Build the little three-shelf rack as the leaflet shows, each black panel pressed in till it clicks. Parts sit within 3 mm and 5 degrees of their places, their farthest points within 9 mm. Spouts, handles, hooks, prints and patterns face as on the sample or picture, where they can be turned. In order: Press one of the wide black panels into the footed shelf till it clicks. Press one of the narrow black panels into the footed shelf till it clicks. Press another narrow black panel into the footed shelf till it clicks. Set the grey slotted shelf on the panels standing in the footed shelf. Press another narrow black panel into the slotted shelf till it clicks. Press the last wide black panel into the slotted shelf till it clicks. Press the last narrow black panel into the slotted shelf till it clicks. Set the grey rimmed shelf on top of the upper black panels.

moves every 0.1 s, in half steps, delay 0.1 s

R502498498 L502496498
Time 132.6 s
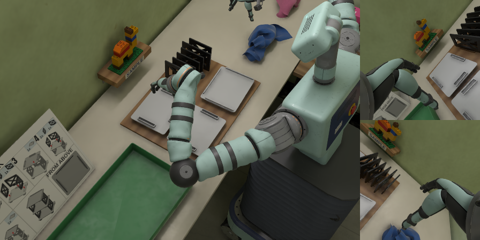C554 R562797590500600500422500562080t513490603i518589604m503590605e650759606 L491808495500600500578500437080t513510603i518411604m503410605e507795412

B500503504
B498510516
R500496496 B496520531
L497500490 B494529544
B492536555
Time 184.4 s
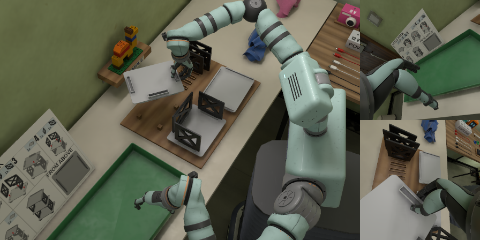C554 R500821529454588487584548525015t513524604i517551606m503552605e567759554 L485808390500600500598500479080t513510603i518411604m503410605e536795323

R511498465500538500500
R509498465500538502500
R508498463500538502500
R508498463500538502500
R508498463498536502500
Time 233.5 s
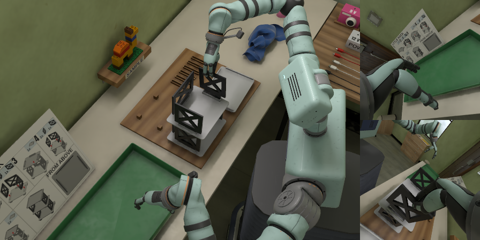C554 R531800515509599491452496412002t513531604i516546605m503545605e602765568 L485808390500600500598500479080t513510603i518411604m503410605e535795323

R502508498500498502500
R504506498502500504500
R504502498503500506500
R506502497505500509500
R509504495505500509500
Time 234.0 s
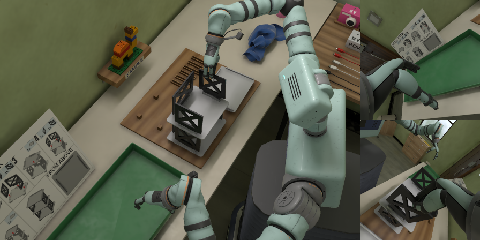C554 R531802515507599491454496411002t513531604i516546605m503545605e603766569 L485808390500600500598500479080t513510603i518411604m503410605e535795323

R511502495503500506500t500513496m501496499
R511502495504500504500
hold
hold
hold
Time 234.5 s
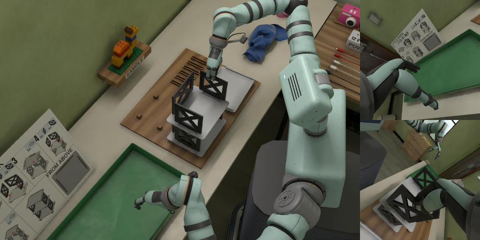C554 R533803514502600495455497411002t513531604i516546605m504545605e606765568 L485808390500600500598500479080t513510603i518411604m503410605e535795323

R502504498t500516493i500488495m500495497
R502510498t500517493
R504510500
R504514500
R502512500
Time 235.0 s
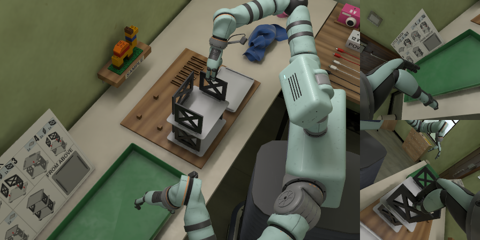C554 R533804514502600495455496411001t512531604i516546605m503545605e606765569 L485808390500600500598500479080t513510603i518411604m503410605e535795323

Rt503517494
R500504500
R500498500
R502498498
R502498498
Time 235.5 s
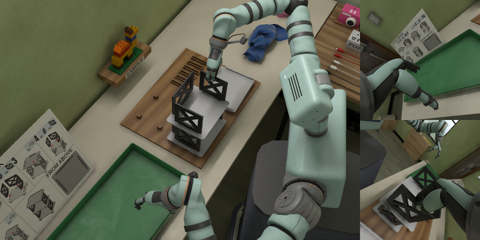C554 R533804514502600495455497411001t513531604i516545605m503545604e606765569 L485808390500600500598500479080t513510603i518411604m503410605e535795323

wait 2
Rt501513495i500491496m500496498
Rt500504499i500497499m500499500
Rt500499500i500501500m500501500
Rt500499500i500501500
Rt500499500i500502500m500502500
Rt500498500i500503500m500503500
Rt500495500i500507500m500507500
Rt500492499i500509500m500509500
